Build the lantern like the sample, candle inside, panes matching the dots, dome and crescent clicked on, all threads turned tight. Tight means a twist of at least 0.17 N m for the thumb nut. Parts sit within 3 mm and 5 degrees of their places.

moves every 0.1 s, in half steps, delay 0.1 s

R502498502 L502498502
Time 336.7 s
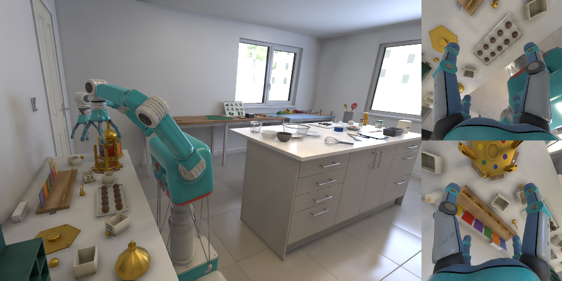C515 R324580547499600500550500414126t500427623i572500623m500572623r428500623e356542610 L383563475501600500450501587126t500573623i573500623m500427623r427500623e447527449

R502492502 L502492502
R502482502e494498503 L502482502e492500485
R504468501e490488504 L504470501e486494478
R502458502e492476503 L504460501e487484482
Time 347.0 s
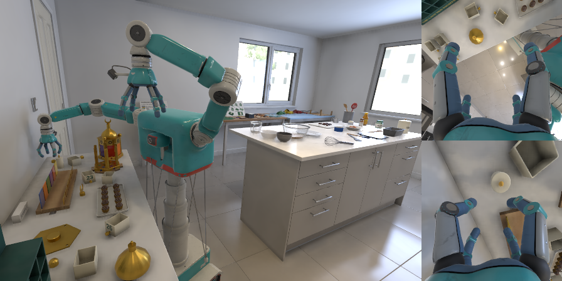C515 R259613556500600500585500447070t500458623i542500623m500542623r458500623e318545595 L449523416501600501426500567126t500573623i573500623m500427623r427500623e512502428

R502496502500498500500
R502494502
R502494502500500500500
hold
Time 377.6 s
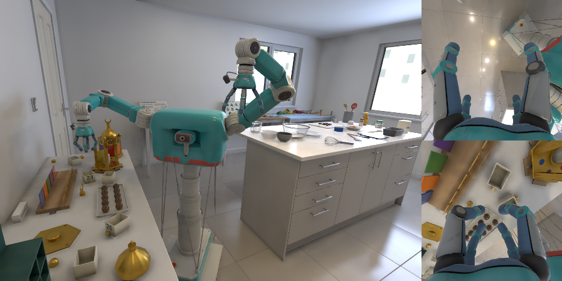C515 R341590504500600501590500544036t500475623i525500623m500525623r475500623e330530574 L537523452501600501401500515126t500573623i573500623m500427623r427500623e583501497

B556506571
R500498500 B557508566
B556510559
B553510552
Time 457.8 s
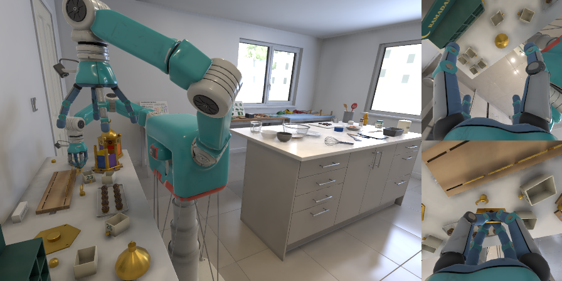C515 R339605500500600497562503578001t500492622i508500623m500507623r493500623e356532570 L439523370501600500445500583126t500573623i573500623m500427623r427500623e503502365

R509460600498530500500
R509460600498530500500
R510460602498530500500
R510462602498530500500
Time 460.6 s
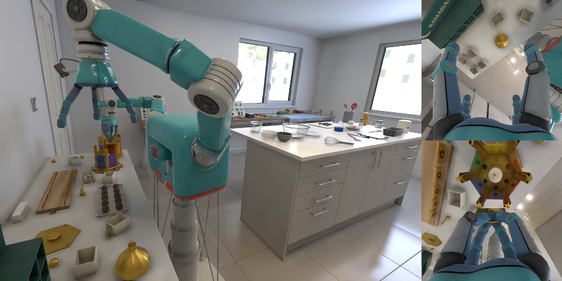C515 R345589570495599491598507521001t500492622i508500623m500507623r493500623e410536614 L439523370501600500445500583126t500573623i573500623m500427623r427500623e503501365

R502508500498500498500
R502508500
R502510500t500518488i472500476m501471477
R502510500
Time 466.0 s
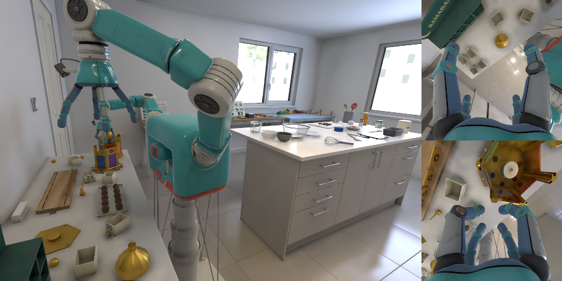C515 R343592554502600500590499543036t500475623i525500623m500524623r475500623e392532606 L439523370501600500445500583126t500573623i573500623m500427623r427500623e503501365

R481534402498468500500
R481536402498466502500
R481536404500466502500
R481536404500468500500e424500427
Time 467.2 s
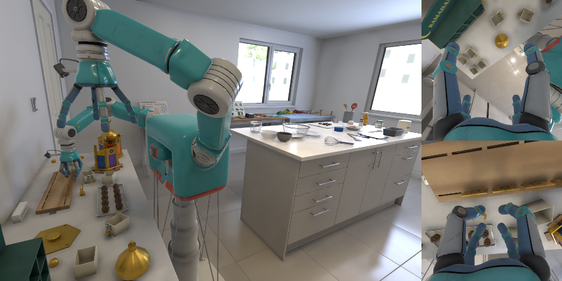C515 R330618490500600501537499593035t500476624i525500623m500524623r475500623e350540555 L439523370501600500445500583126t500573623i573500623m500427623r427500623e503501365

R491524457500486500500
R497516478500492500500
R498508490
R499502496
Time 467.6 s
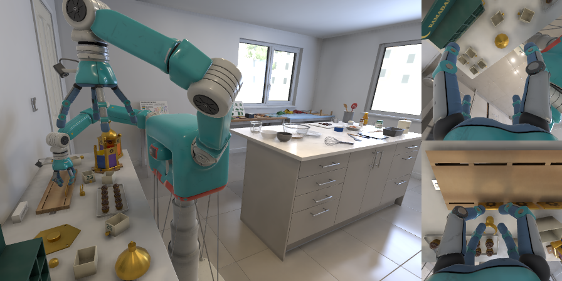C515 R329622483500600501530499595035t500476624i525500623m500524623r475500623e348544548 L439523370501600500445500583126t500573623i573500623m500427623r427500623e503501365

hold
R502498502
hold
hold
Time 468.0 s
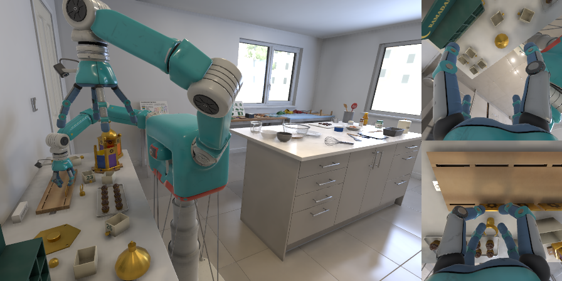C515 R329622483500600501530499595035t500476624i525500623m500524623r475500623e348544548 L439523370501600500445500583126t500573623i573500623m500427623r427500623e503501365

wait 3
R500504500t500506500i495500500m500496501r504500501
R500514500498500500500
R500526502t500506499i495500500m500496500r504500500e499506494
R502532502t500506500i495500500m500494500r506500500e499508494
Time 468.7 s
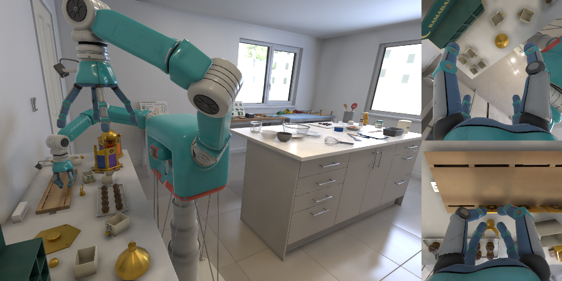C515 R328626483500600500530500595027t500481623i521500623m500521623r479500623e348545547 L439523370501600500445500583126t500573623i573500623m500427623r427500623e503502365

R502526500t500506500i495500500m500494500r506500500e497516494
R502518500t500505500i495500500e497514494
R500508500t500506500i495500500m500494500r506500500
Rt500505500i495500500m500494500r506500500
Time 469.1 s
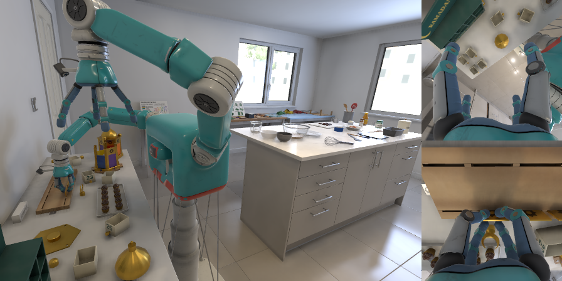C515 R328631483500600500530500595014t500488623i515500623m500516624r484500624e347547546 L439523370501600500445500583126t500573623i573500623m500427623r427500623e503501365

Rt500505500i494500500m500494500r506500500
Rt500506500i494500500m500494500r506500500
Rt500501499i494500499m500493499r507500499
Rt500500499i494500499m500498499r501500499
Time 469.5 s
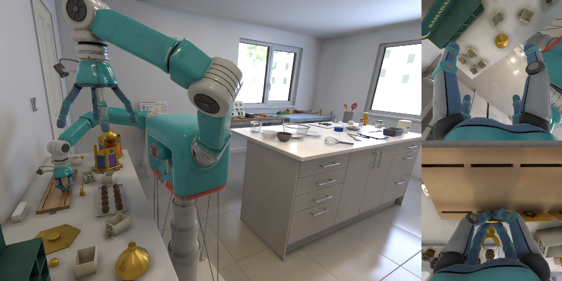C515 R328631482500600500530500595005t500491624i509500624m500510625r490500625e347547546 L439523370501600500445500583126t500573623i573500623m500427623r427500623e503501365

Rt500503498i498500499m500496498r504500498
Rt500513494i487500492m500485491r515500491
Rt500520488i477500483m500474482r526500482
R502496502t500524484i470500476m500468475r532500475
R502486502
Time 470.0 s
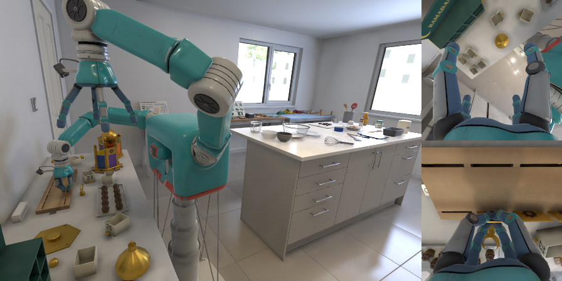C515 R328631482500600500530500595001t500493623i507500622m500508623r492500623e347547546 L439523370501600500445500583126t500573623i573500623m500427623r427500623e503501365

R500470502500498500500i472500477m500470476
R500450500498494500500r530500477
R503432504498490500500
R502416514500480500500
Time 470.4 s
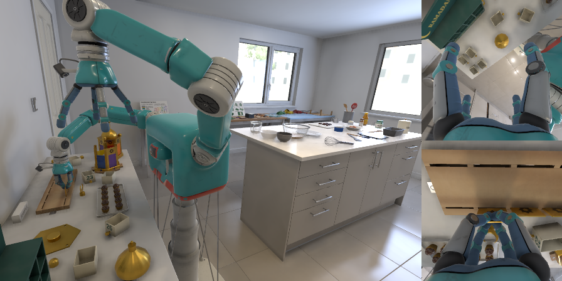C515 R328623483500600499527501596001t500494623i507500622m500508623r492500623e348543549 L439523370501600500445500583126t500573623i573500623m500427623r427500623e503501365

R503408530498472498500
R504418554498468498500
R504434576498468498500
R504452590497466496500
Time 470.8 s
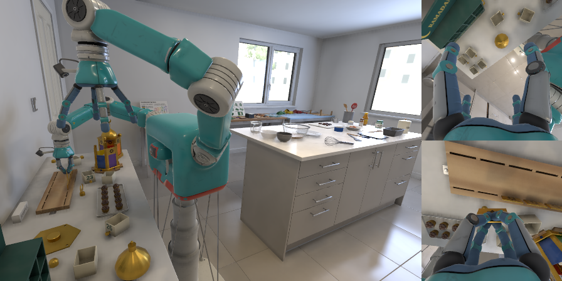C515 R329606491501600498506502600001t500494623i507500622m500508623r492500623e352535562 L439523370501600500445500583126t500573623i573500623m500427623r427500623e503501365

R505462596497466496500
R505468598499466496500
R505470598499466496500
R505470598497466496500
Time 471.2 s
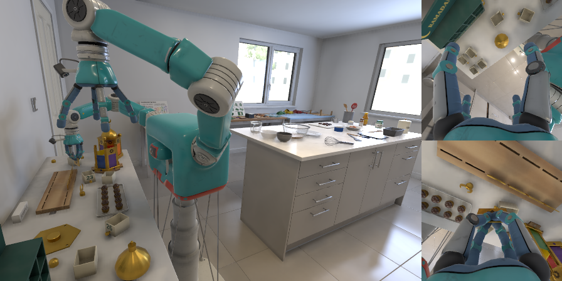C515 R329598512504600497481504598001t500494623i507500622m500508623r492500623e362533580 L439523370501600500445500583126t500573623i573500623m500427623r427500623e503501365

R506470600498466498500
R506470600499464496500
R505472598499464496500
R505474598499466496500
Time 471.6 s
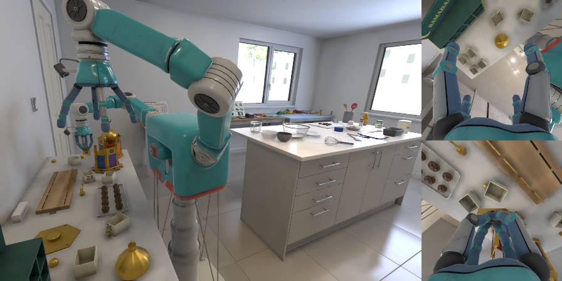C515 R330592535507600497456506589001t500494623i507500622m500508623r492500623e374531594 L439523370501600500445500583126t500573623i573500623m500427623r427500623e503501365

R505476596499468496500
R505484586502472498500t500523483i472499477m500471477r529499476
R503494572502478498500i472499477r529499476
R502500550500486498500i472499477r529499477
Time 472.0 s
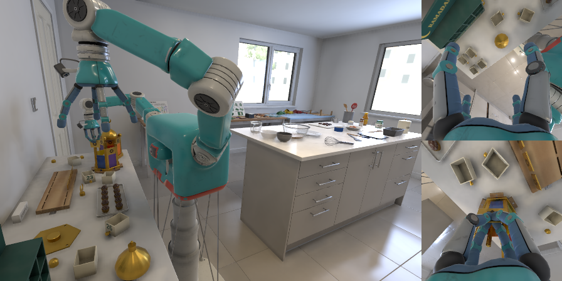C515 R331588554510600499437507577001t500494623i507500622m500508623r492500623e383531601 L439523370501600500445500583126t500573623i573500623m500427623r427500623e503501365

R503502530500492500500i472499477r529499477
R502500514i472499477r529499477
R501498506i472499477r529498477
Ri472498477r529498477
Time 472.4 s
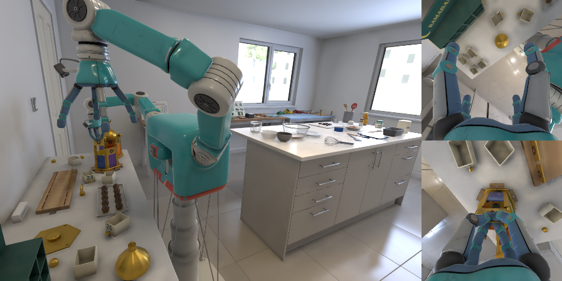C515 R332589560510599499433507574001t500494623i507500622m500508623r492500623e385531603 L439523370501600500445500583126t500573623i573500623m500427623r427500623e503501365

R500498502i472498477r529498477
Ri472498477r529498477
Ri472498477r529498477
Ri472498477r529498477
Ri472498477r529498477
R502498500500498500500i472498477r529498477
Ri472498477r529498477
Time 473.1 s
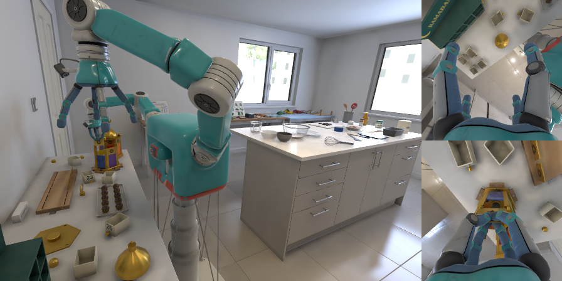C515 R331589561510599499433507574001t500494623i507500622m500508623r492500623e386531603 L439523370501600500445500583126t500573623i573500623m500427623r427500623e503501365

Ri472498477r529498477
Ri472498477r529498477
Ri472498477r529498477
R500502502i472498477r529498477
R500506502i472498477r529498477
R503508504500500498500i472498477r529498477
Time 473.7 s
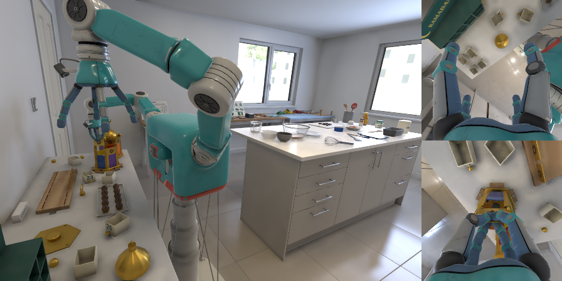C515 R331590561510599499432507573001t500494623i507500622m500508623r492500623e385531603 L439523370501600500445500583126t500573623i573500623m500427623r427500623e503501365

R503508504i472498477r529498477
R503508504i472498477r529498477e498508500
R503510504i472498477m501471478r529498477
R500506502i472498477m501471478r529498477
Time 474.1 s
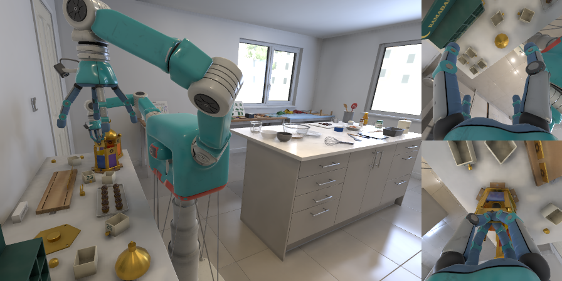C515 R332592561511599499432508573001t500494623i507500622m500508623r492500623e385532603 L439523370501600500445500583126t500573623i573500623m500427623r427500623e503501365

R500504502i472498477m501471478r529497477
R500504502i472497477m501471477r529497477
R501502504i472497477m501471477r529497477
R501502504i472497477m501471477r529497477
